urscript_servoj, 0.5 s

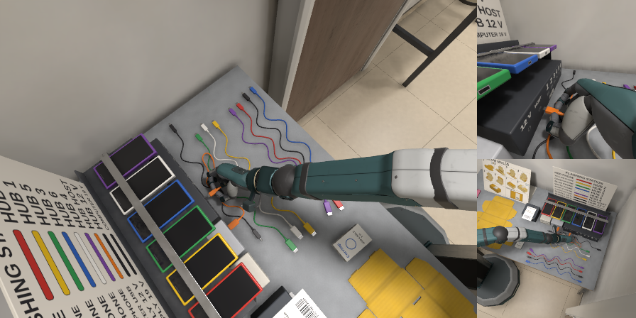R joints -40 95 44 -12 56, 639 526 26, 2 67 -75, 100 -3 0, 1, tips 18 35 107, 19 57 108, 7 45 62. Torso joints 815. Base. Camera 475 522 719, 27 -15 -95, -61 -79 -5
servoj([-0.6900, 1.6516, 0.7694, -0.2150, 0.9763])
rq_move(251)
set_thumb([0.018, 0.035, 0.107])
set_index([0.019, 0.057, 0.108])
set_middle([0.007, 0.045, 0.062])
set_torso([0.815])
set_base([0.000, 0.000, 0.0000])

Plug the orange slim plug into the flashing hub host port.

servoj([-0.6886, 1.6458, 0.7311, -0.1134, 0.8605])
rq_move(255)
set_thumb([0.019, 0.045, 0.102])
set_index([0.020, 0.048, 0.103])
set_middle([0.007, 0.045, 0.063])
set_base([0.000, 0.000, 0.0003])
